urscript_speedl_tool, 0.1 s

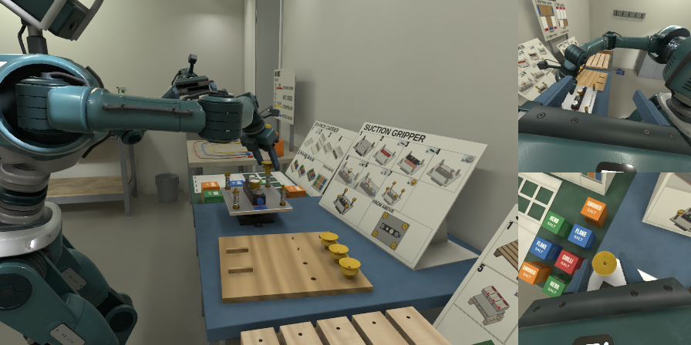R 30 243 1039, 32 86 39, 78 -1 -63, 50. L -200 36 1119, 30 22 -93, -95 14 -28, 110. Base. Camera 386, 0 26 97, 100 -1 0

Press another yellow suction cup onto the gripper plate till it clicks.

speedl(in_tool([0.030, 0.000, -0.052, 0.00, 0.00, 0.00]), a=5) # right
rq_move(138) # right
speedl(in_tool([0.000, 0.000, 0.000, 0.00, 0.00, 0.00]), a=5) # left
rq_move(0) # left
set_base([0.000, 0.000, 0.00])
